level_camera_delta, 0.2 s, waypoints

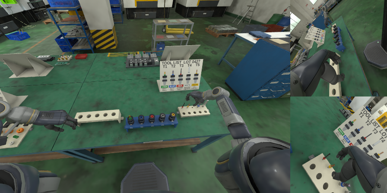R 374 633 473, 0 100 0, -48 0 88, 50, tips 15 14 124, 24 79 125, 6 79 125, -10 40 66, -21 39 60. L -400 487 196, 0 100 0, -94 0 -34, 40, tips 15 -19 124, 24 -74 125, 7 -74 125, -10 -40 66, -21 -39 60. Base. Camera 743, 0 77 64, 100 0 0

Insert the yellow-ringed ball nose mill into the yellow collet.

R501515500500498499499t500500500i500500500m500500500r500500500l500500500 L500500500500500500501t500500500i500500500m500500500r500500500l500500500 B500500500
